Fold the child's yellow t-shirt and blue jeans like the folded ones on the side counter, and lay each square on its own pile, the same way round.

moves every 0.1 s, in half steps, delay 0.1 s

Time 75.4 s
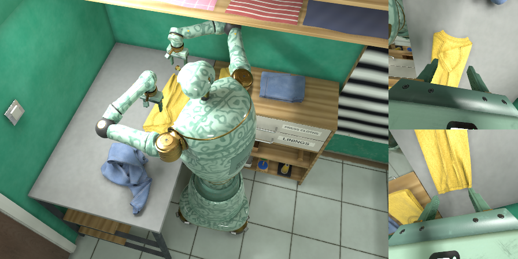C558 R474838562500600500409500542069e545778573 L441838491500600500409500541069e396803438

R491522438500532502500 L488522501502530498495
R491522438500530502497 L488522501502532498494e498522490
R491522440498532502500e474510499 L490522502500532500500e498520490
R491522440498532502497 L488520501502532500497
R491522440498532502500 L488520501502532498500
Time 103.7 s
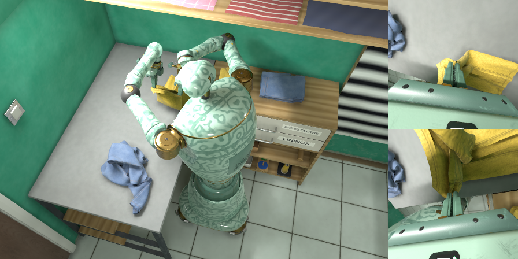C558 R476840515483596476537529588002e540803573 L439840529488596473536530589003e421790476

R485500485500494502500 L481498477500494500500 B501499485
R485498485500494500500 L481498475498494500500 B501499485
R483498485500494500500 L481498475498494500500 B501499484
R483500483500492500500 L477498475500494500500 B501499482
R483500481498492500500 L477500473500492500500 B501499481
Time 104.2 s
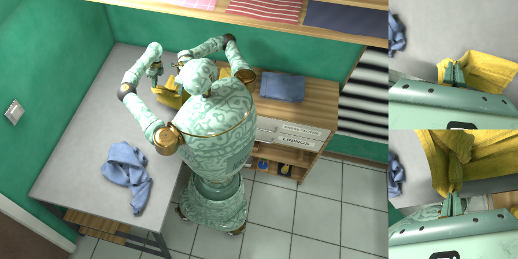C558 R476841515483596476536529589002e541802572 L439839529489596473536529588003e416789478

R481498481498492500500 L477500471500492500500 B502499480
R479498481500492500500 L475498471498492500500 B502499480
R479498479500492500500 L473498469498492500500 B502498479
R479500477500492500500 L474498467500490500500 B502498479
R479500479500492500500 L474498467500490502500 B502498478
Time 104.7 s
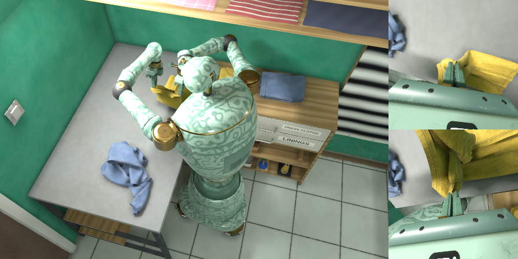C558 R476841515483595475537529588002e543802570 L439839529489596473535529589003e411788480

R477498479500490502500 L472500467498492502500 B501499477
R475498477500490502500 L472500465498492500500e467504468 B501499476
R477498475500490500500 L472498465500490500500 B502499476
R475498477500490500500 L472498465500490500500 B502498476
R475500479500490500500 L472498467500490500500 B502498476
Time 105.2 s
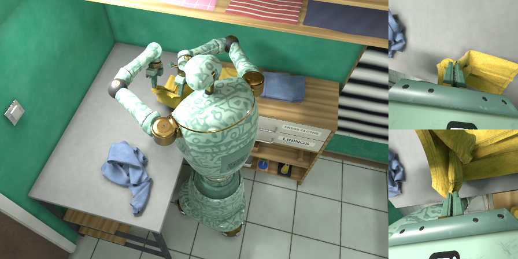C558 R476840515483595475536529589002e545802567 L439840529488596473536529589003e406788484

R477500477500490500500 L472498465498490500500 B502498476
R475498475500490500500 L470498463498490500500 B502499475
R475498475500490500500 L470500463500490500500 B502499475
R475498477500492502500 L470500465500490500500 B502498475
R475498477500492502500 L470498465498490500500 B502498475
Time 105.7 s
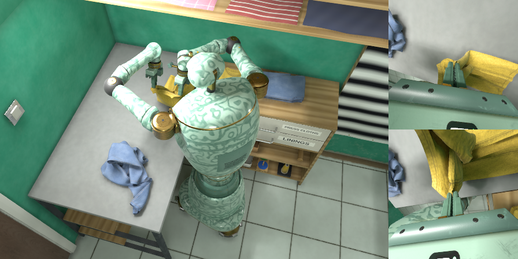C558 R476840515483595476536529588002e547801564 L439840529489596473536529589003e401787487

R477500477500490500500 L472498465498490502500 B502498476
R475500475500490500500 L470498463500490502500 B502498476
R475498477500490500500 L472498465500492500500 B502499476
R479498479500490500500 L474498467500492500500 B502499477
R479500479500490500500 L472500467500490500500 B502499477
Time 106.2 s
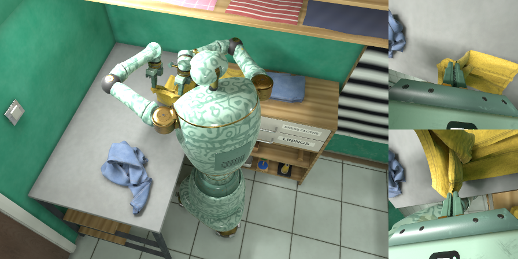C558 R476840515483596476536529589002e549799560 L439839529489596473536529589003e398786489

R477500479500492500500 L474500467498490500500 B502498478
R477498477500492502500 L473498469498492500500 B502498478
R479498479500492502500 L473498469500492502500 B501499479
R481498481500492500500 L477498471500492502500 B501499480
R481500479500492500500 L477498471500492500500 B502499481
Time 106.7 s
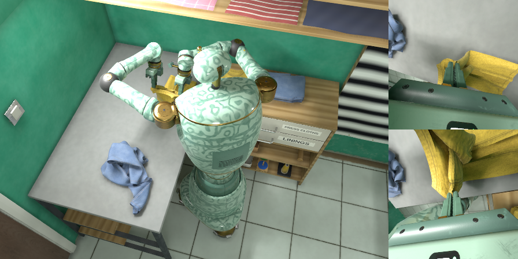C558 R476840515483595476536529589002e551799556 L439839529488596473536530589003e396786491

R483500483500492500500 L477498473498492500500 B502499482
R483500485498494500500 L479500475498494500500 B501499482
R483498483500494500500 L479500475500494500500 B501498483
R487498483500494500500 L481498475500494500500 B501499484
R487498485500494500500 L483498479500494502500 B501499486
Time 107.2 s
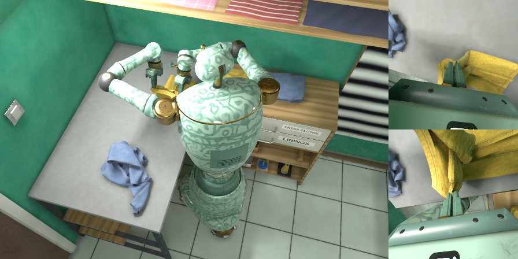C558 R476840515483595476536529588002e552798553 L439839529489596473536529589003e395786492

R487500487500494500500 L483500481500494502500 B501499486
R489500487 L487498483500496500500 B501499488
R490498490500496500500 L489498483498496500500 B501500489
R490498490500496500500 L489498485498496500500 B501500491
R490500492500496500500 L489500487500496500500 B501499492
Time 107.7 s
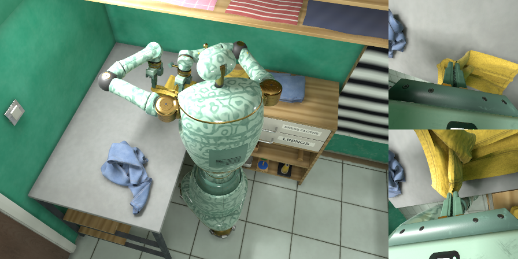C558 R476840515483596476537529588002e553797551 L439839529489595472536530588003e394786494

R492500494 L490500490 B501499493
R496498494500498502500 L494498492500498500500 B500500494
R496498494 L496498492 B500500495
R496500496500498500500 L496498494 B500500497
L498498498
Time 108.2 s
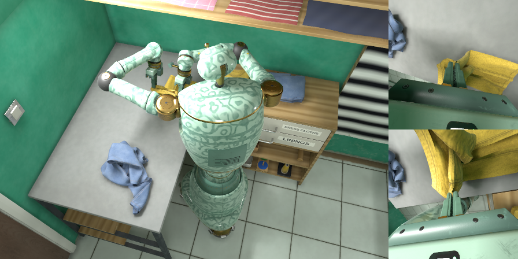C558 R476840515483595476536529588002e554797550 L439839529489595473536530588003e394787494

hold
R500498498
hold
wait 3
R511490525496500502500 L511492523496500502500
R522484549490500504500 L522486545492500504500
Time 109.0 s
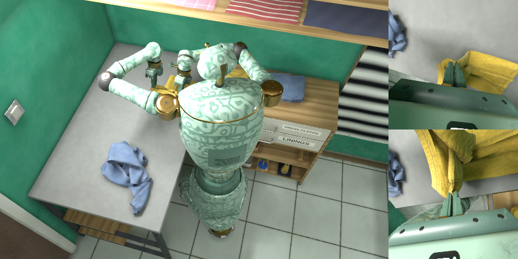C558 R477840516482595475536530588002e555797551 L439839531488595471536531588003e395786496

R527488555490500506500 L526490551490500504500
R522498547492500504500 L520498545494500504500
R516504543494500502500 L514504541496500504500
R516506543494500502500 L514506541494500502500
R518508543494500504500 L518508541494500502500
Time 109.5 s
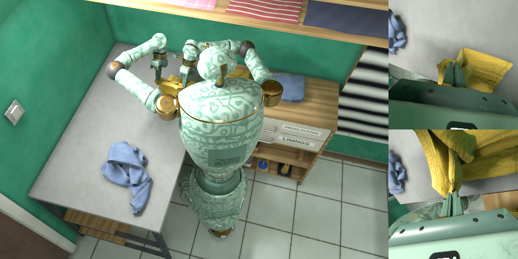C558 R482839530479592467535538585002e565799554 L445839543486592464535539585003e404784510

R518512543494500504500 L518510539494500504500
R516514539494500502500 L516514537494502504500
R516516539494500502500 L514518537496502502500
R516518539494500502500 L514520535496500502500
R514520537494500502500 L514520535494500504500
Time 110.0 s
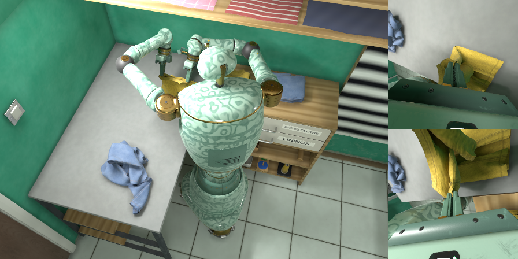C558 R487843541477589461534545583002e571802555 L449843554484590459534544583003e414786520

R512524535494500504500 L513522533494500504500
R513526533494500504500 L513524531496500504500
R513526531494500502500 L511528529496500502500
R513528529496500502500 L511528527494500502500
R511530527496500504500 L511530523494500504500
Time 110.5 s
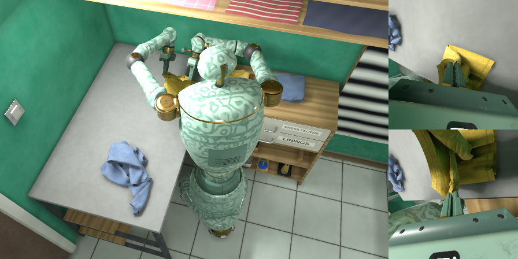C558 R490851550475586456533550580002e574806555 L452850563482586453533550580003e425791528

R509532524494502504500 L509530522494500504500
R509532520494502502500 L507532520494500504500
R507534518494500502500 L507534518496502502500
R505534516494500504500 L507536514496502502500
R505536514494500504500 L505536512494500504500
